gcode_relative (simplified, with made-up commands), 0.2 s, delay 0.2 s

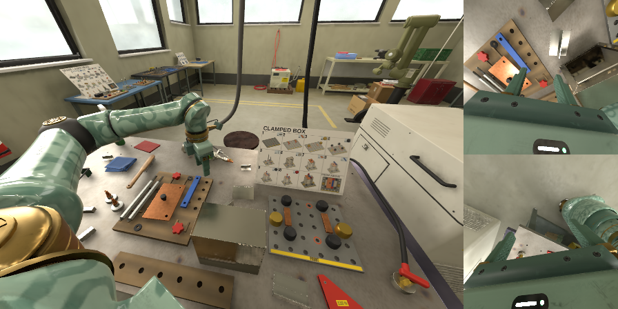R 267 -480 251, -1 0 -100, -91 42 1, 110. L 440 361 239, 0 0 -100, -41 -91 0, 55. Base. Head 33 37. Camera 151 47 607, 67 44 -60, 55 -84 0

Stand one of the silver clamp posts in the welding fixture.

T2 G91 G1 X-13.6 Y27.4 Z7.6 A1.4 B2.6 C6.5 S28.4
M100 (base) 0.1 -0.4 0.0
